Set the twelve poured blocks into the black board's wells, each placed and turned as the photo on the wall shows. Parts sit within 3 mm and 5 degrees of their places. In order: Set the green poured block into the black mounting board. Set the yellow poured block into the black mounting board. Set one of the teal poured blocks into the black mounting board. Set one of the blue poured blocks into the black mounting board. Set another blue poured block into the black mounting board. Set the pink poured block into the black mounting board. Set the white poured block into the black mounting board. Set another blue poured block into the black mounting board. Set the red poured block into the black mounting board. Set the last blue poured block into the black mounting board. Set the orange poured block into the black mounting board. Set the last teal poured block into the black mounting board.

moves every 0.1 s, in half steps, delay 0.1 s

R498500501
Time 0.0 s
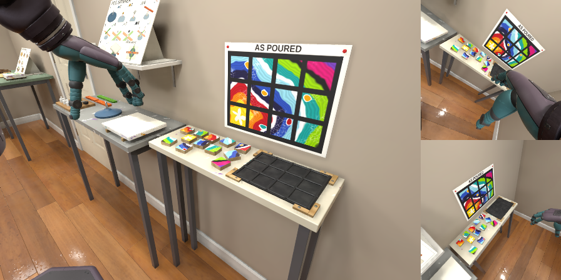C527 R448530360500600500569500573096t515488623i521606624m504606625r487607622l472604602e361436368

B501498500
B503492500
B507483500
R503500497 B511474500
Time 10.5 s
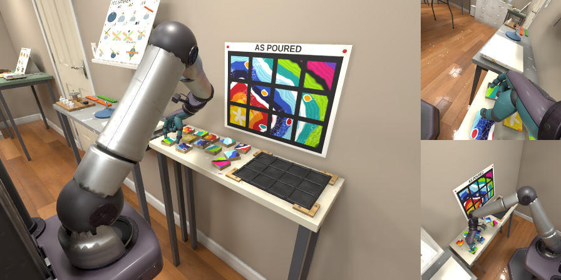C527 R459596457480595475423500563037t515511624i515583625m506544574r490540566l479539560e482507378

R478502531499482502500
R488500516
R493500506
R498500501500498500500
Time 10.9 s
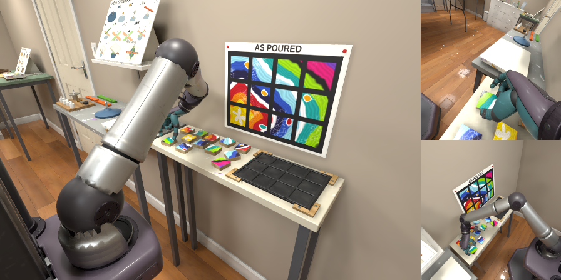C527 R454597464482594471415500553037t515511624i515583625m506544574r490540566l479539560e482514387

hold
hold
R499500498
hold
hold
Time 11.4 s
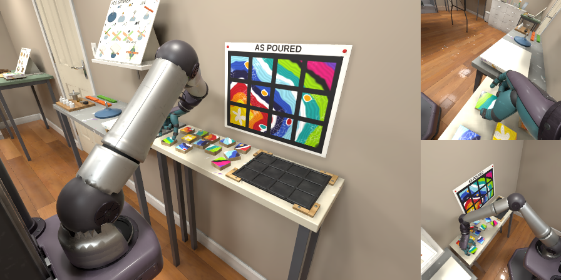C527 R454597465482594470415500552037t515511624i515583625m506544574r490540566l479539560e482514388

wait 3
R501498496
hold
R501496496
hold
R499498496
hold
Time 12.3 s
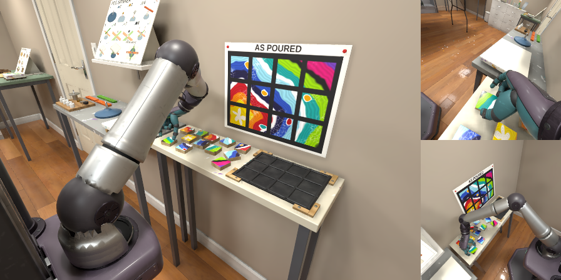C527 R454597464482594470415500552037t515511624i515583625m506544574r490540566l479539560e482514387

hold
R508500498502502499500
R512506499502504499500
R512514499
R506520498
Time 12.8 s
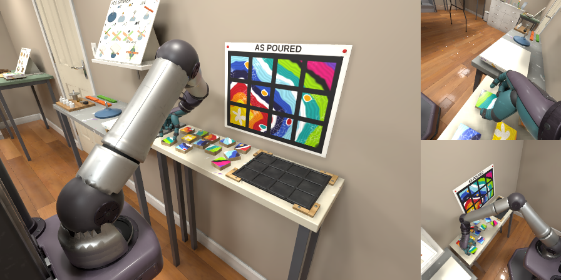C527 R455598464482594471416500554037t515511624i515583625m506544574r490540566l479539560e483514387

R503522497500502500500
R501518498
R501510498
hold
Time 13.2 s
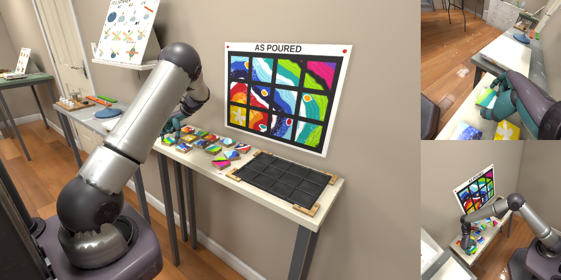C527 R456601465482594471416500554037t515511624i515583625m506544574r490540566l479539560e483515388

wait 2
Rt500506500i500495500
hold
Rt500505500i500495500
Rt500504500i500495500
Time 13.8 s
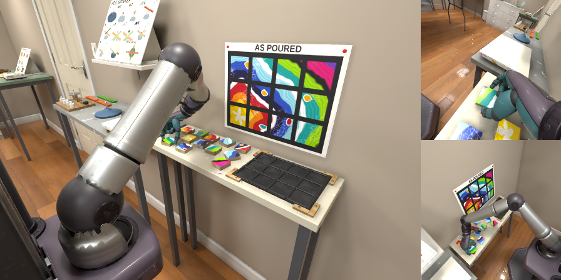C527 R456602465482594471416500554030t515516625i515578625m506544574r490540566l479539560e483515388

Rt500502500i500497500l500500499
Rt501508499i501492499m500500498r500500498l500500498
Rt501513498i501488498m500500497r500500497l501500497
Rm500500497r500500497
R499496498t500514498i501486498m500500497r500500497l501501497
R499488498m500500497r500500497
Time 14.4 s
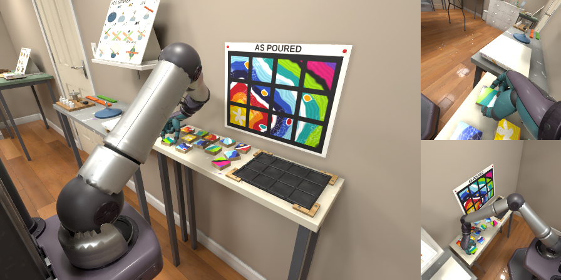C527 R456602465482594471416500554028t515517624i515577625m506544571r490540563l479539557e483515388

R499478498m500500497r500500497l500500498
R499470498m500500497r500500497l500500498
R505464495500506500500
R514460490500516500500t501514498m500500497r500501498l500501498
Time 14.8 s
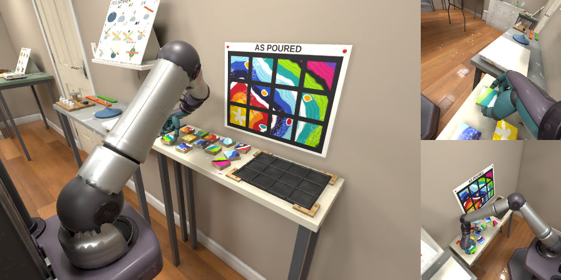C527 R456598465482594472416500554028t515517624i515577625m506544567r490540559l479540554e483514387

R530460481500530500500
R546464472500544500500m500500497r500501498l500501498
R564472463500556500500
R577478457500566500500
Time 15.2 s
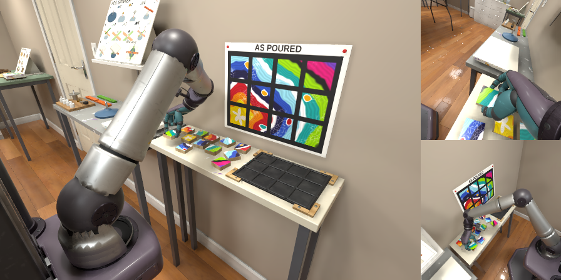C527 R462591461476594476431500572028t515517624i515577625m506544563r491541557l478541551e482506377

R586486451500570500500m500501499r499501499
R590492449502572499500
R593496446502574499500
R593498446500574500500
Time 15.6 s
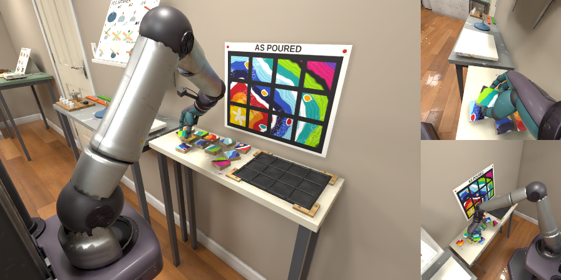C527 R477590454468594489467500594029t515517624i515577625m506545562r490542556l478541551e480497363

R592498444500574500500
R593500446500572500500
R592500444500572500500
R593500446500572500500
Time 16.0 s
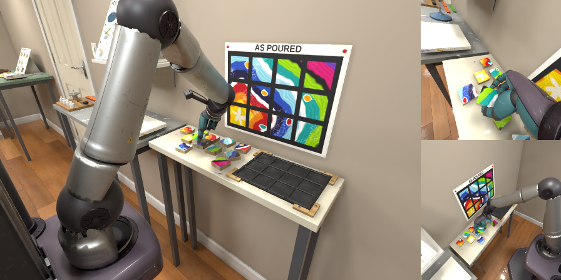C527 R493590445466594504510500600029t515517624i515577625m506545562r490542556l478541551e475492353

R590498445500574500500
R591498447499574498500
R589498447499574498500
R591498447499572498500
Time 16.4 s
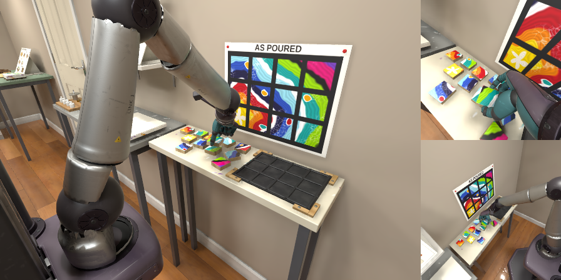C527 R507590438470594516547500588029t515517624i515577625m506545562r490542556l478541551e470489349

R589498447500572500500
R589498447500572500500
R587498448500574500500
R587500448499574498500
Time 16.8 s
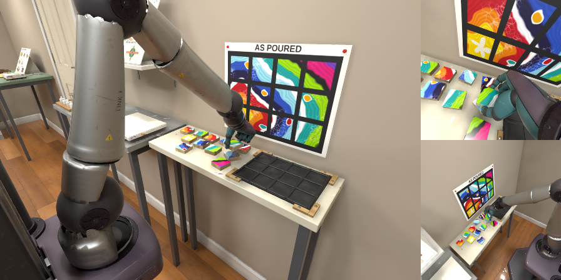C527 R525590429480594528583501556029t515517624i515577625m506545562r490542556l478541551e464487349

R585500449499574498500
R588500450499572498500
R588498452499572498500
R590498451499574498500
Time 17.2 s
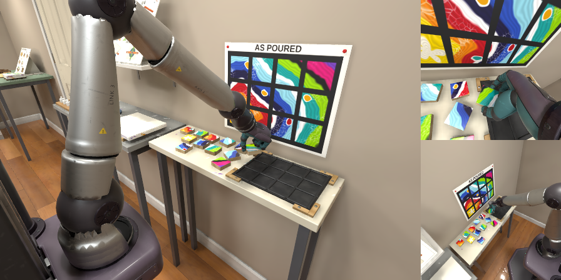C527 R538590422492594534598501521029t515517624i515577625m506545562r490542556l478541551e458488356

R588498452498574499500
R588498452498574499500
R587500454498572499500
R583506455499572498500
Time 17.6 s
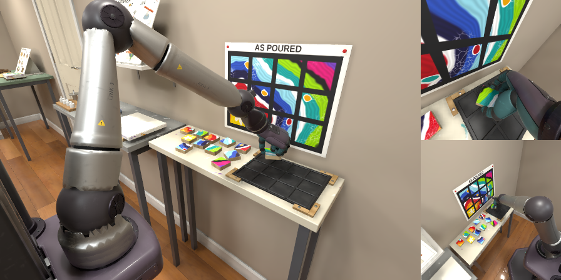C527 R554591413506594534598501478029t515517624i515577625m506545562r490542556l478541551e451495376

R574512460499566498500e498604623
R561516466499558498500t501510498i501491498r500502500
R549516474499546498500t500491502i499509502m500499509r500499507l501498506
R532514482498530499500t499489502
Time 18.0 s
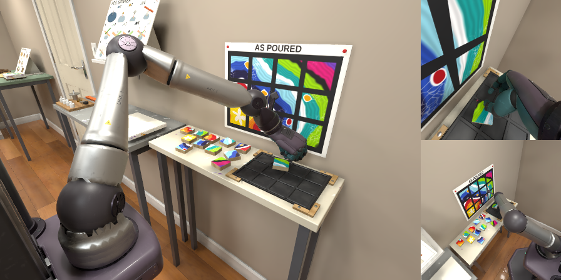C527 R567593407519594529583501444007t516531622i516563623m506545563r490543556l478541551e450511397

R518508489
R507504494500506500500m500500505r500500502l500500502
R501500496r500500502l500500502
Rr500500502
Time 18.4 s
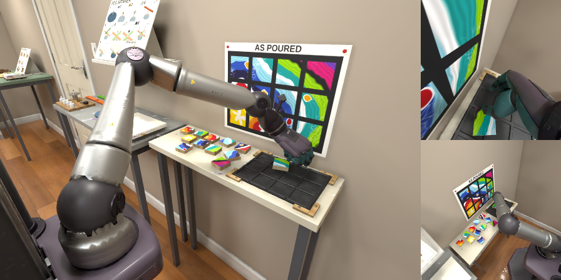C527 R570594405522594526576500435023t515520624i515573625m506543574r490541564l479539558e452518403

Ri500501500r500500502l500500502
R496498499500494500500t500491500i500509500
R490494503500488500500
R477492509500478500500
R465494514500470500500
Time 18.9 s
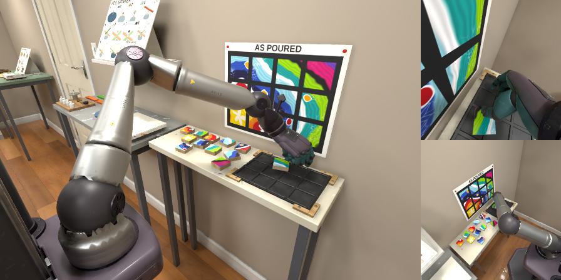C527 R569594406521594527579500439035t515512624i515581625m506543574r490541566l478539560e451515401

R457496518500466500500
R457500518500464500500
R465502514500470500500
R474502510500476500500
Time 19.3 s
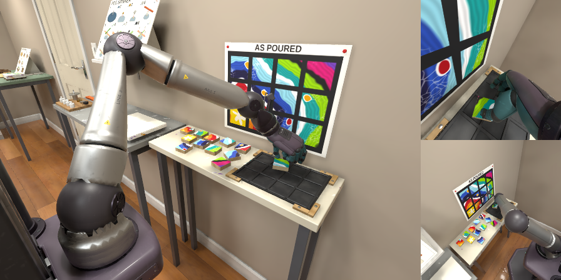C527 R562594409515594530589500455037t515511624i515582625m506543574r490541566l478539560e449506393

R483502505500484500500
hold
hold
R498502499502498501500
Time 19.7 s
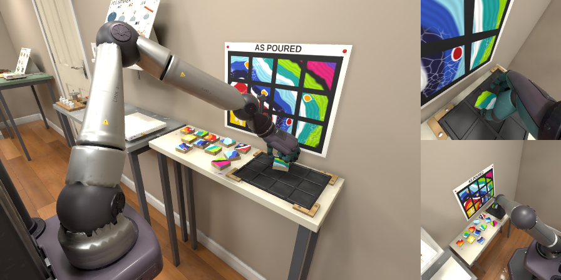C527 R559594410513594531593500464037t515511624i515582625m506543574r490541566l478539560e450503389

hold
R499502498
R501500498500500500500
hold
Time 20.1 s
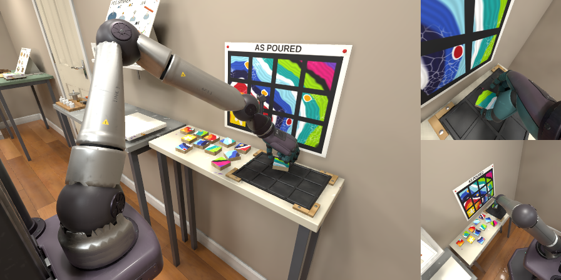C527 R559594411512594532593500464037t515511624i515582625m506543574r490541566l478539560e450503388

hold
hold
R499510496
R499520496
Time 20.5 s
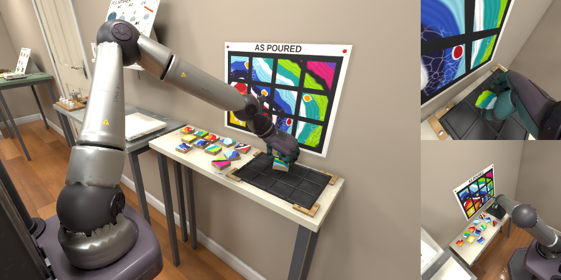C527 R559594411512594532593500464037t515511624i515582625m506543574r490541566l478539560e451503389

R501526496
R501522498
R499514498
hold
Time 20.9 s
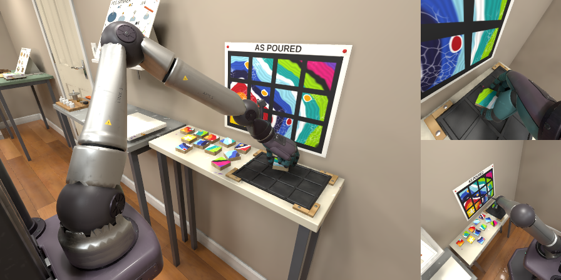C527 R559599410512594532593500464037t515511624i515582625m506543574r490541566l478539560e452504390

hold
hold
Rt500506500i500495500
hold
Ri500495500
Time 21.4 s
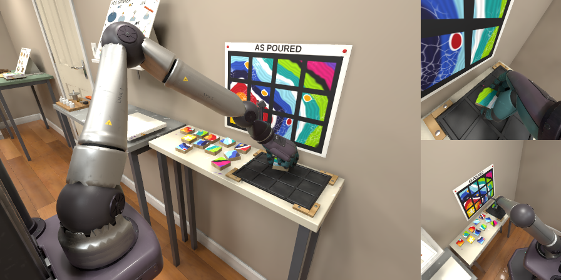C527 R559599410512594532593500464031t515515624i515579625m506543574r490541566l478539560e452504390

Rt501499500i500495500
Rt500504500m500500499l501500499
Rt501510499i501492499m500500497r500500497l501500497
R499496498t501515498i501489498
R499488498m500500497r500500497l501500497
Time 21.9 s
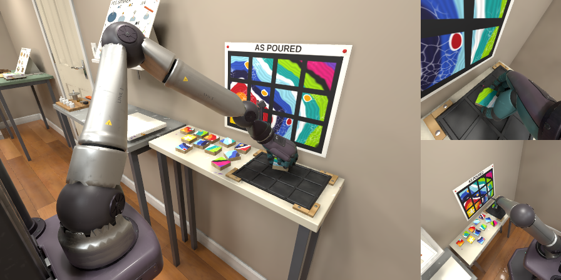C527 R559599410512594532593500464029t515516624i515576625m506544572r490541563l479539557e452504390

R499478498t500515498i501486498m500500497r500500497l501500498
R501464498m500500497l500500498
R501458496m500500497r500500497l500500498
R507464494500508500500
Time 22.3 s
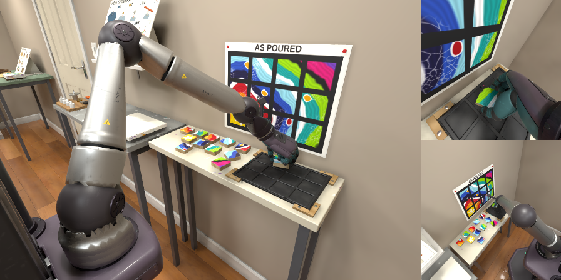C527 R559595410512594532593500464028t514517624i515576626m506544569r490541561l479539555e451503389

R516480489500518500500t501514498m500500497r500501497l500501498
R529494485500528500500
R540502480500536500500m500500497r500501498l500501498
R545508477500538500500
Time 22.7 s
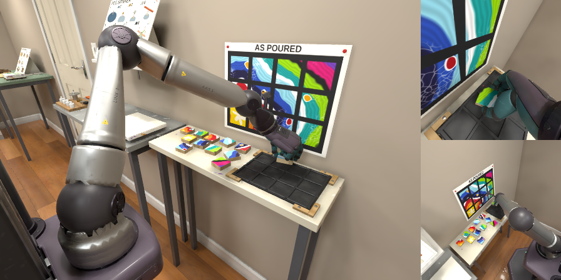C527 R563592409515594531589500454028t514517624i515576626m506544565r490541558l479540553e449506392

R545512477500538500500
R536512481499532498500m500501499r500501499l500501499
R525512487499524498500
R514508492500514500500
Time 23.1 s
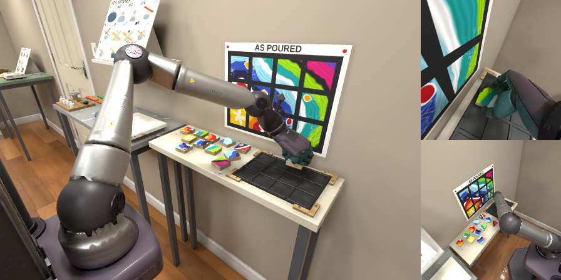C527 R571594405522594526576500435029t514517624i515576626m506544563r490542556l478542551e452518403

R509504493
R503502495
R501502496
hold
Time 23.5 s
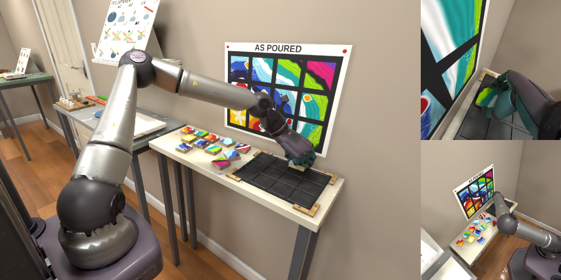C527 R572595405523594525575500433029t514517624i515576626m506545563r490542556l478542551e453520404

hold
hold
R499510498500502500500
R499520498
R499524498
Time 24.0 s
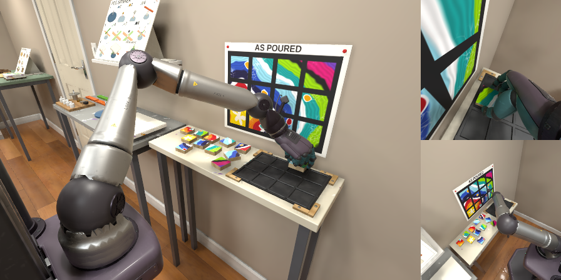C527 R572596405523594525574500433029t514517624i515576626m506545563r490542556l478542551e453520404

R499520498
R499514498
R499508498501500498500
hold
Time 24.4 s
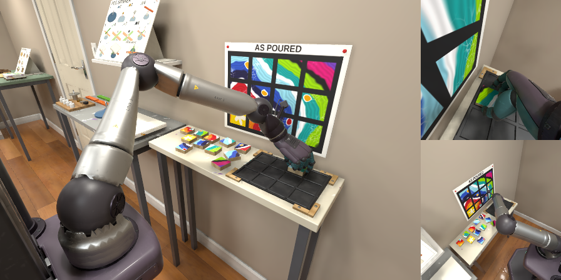C527 R572600405523594525574500433029t514517624i515576626m506545563r490542556l478542551e454522406

hold
hold
Rt500510499i501490499
Rt500503500i500496500
Rt500499500i500501500
